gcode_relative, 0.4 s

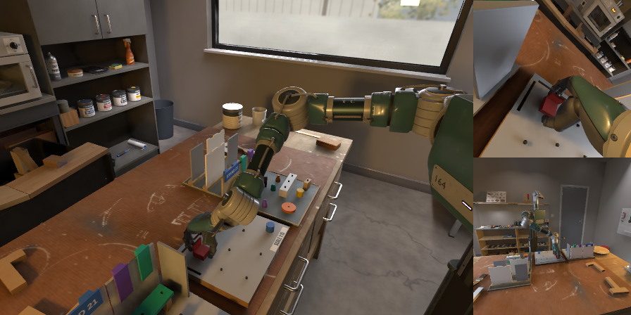R 616 -111 44, 1 -3 -100, 87 -49 3, 45, tips 15 17 124, 24 77 125, 6 77 125, -10 40 62, -21 40 56. Base. Camera 536 458 656, -2 -87 -49, -100 1 2

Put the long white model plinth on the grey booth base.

G91 G1 X0.1 Y-0.5 Z1.5 A0.0 B0.0 C0.0 S45.3
M100 (ring) 0.1 1.0 1.8
M100 (little) -0.9 0.1 2.8
